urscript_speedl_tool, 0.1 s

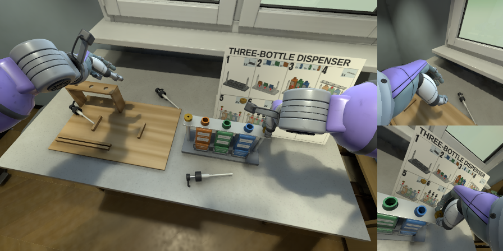R 230 420 289, 0 100 0, 48 0 88, 15, tips 10 32 123, 24 60 125, 6 64 125, -10 43 56. L -220 330 427, 46 78 42, 67 0 -74, 34, tips 15 -22 125, 24 -71 125, 7 -71 125, -10 -40 66. Base. Head 3 54. Camera 573, 0 81 58, 100 0 0

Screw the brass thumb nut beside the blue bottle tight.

speedl(in_tool([0.000, 0.000, 0.000, -0.01, -0.05, 0.20]), a=5) # right
rq_move(254) # right
set_thumb([0.018, 0.002, 0.008]) # right
set_index([0.000, 0.000, 0.000]) # right
set_middle([0.000, 0.000, 0.000]) # right
set_ring([0.000, 0.000, 0.000]) # right
speedl(in_tool([0.000, 0.000, 0.000, 0.00, 0.00, 0.00]), a=5) # left
rq_move(164) # left
set_thumb([0.000, 0.000, 0.000]) # left
set_index([0.000, 0.000, 0.000]) # left
set_middle([0.000, 0.000, 0.000]) # left
set_ring([0.000, 0.000, 0.000]) # left
set_base([0.000, 0.000, 0.00])
set_head([0.00, 0.00])
